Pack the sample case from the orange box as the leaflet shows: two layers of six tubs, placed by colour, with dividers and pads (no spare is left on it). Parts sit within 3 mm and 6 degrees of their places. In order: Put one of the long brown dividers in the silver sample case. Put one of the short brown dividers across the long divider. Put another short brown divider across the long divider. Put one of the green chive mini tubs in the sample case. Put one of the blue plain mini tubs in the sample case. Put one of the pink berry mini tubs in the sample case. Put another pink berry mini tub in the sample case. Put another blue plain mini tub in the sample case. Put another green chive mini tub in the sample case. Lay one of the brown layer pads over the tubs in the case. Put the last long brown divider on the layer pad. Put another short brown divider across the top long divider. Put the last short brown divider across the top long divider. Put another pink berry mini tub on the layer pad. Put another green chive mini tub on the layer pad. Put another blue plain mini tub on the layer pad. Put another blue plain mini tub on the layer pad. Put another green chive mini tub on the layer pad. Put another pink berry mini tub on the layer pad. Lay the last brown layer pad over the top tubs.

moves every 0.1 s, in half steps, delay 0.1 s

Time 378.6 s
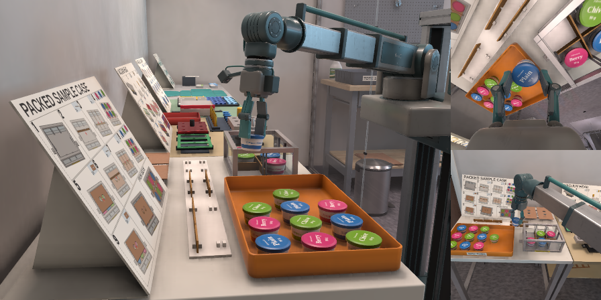C514 R517547484491599488558515580053e540494504

R509488622489510509500
R508502592491506506500
R504512558495504504500
R501512527
R500506510499502502500
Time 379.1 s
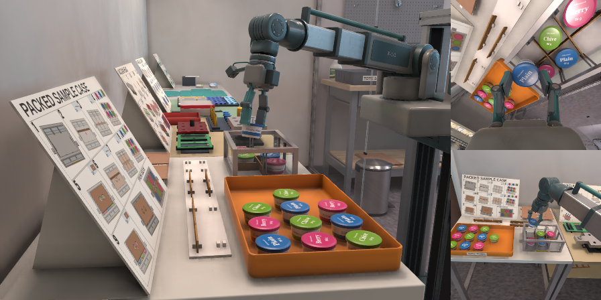C514 R519546506485597481561524575053e547494531

hold
R500500500500500500500
hold
R500504500
R500518500
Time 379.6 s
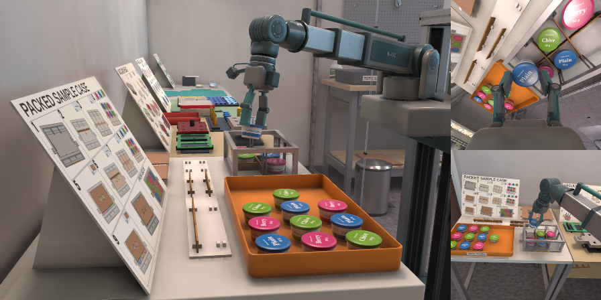C514 R519546507484597481562524575053e548494533

R498534499
R499556497
R498570496
R499576497
R497572498
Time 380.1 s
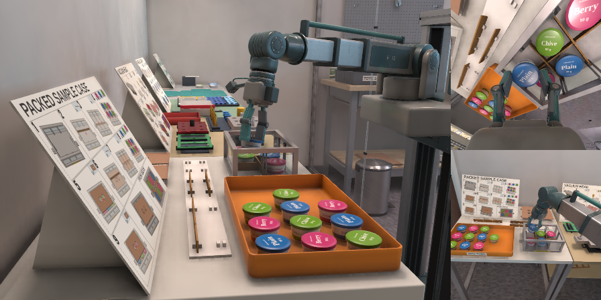C514 R519557506485597481562524575053e547502532

R498558499
R498540499
R501522498
R501510498500500500510
R500504500500500500504
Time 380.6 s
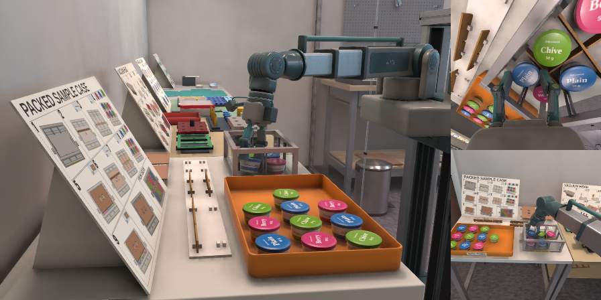C514 R519568506485597481562524575053e547513532

hold
hold
hold
hold
R500500500500500500492
R498498496
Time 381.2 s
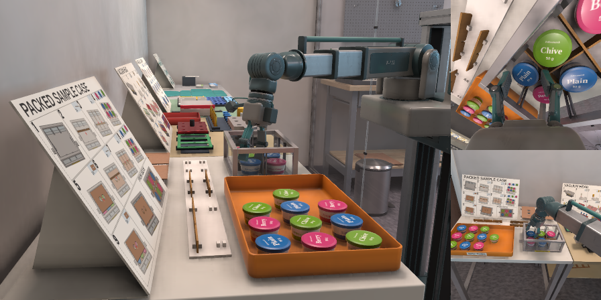C514 R518568506485597481562524575057e547513532

R496498492
R494498494
hold
hold
hold
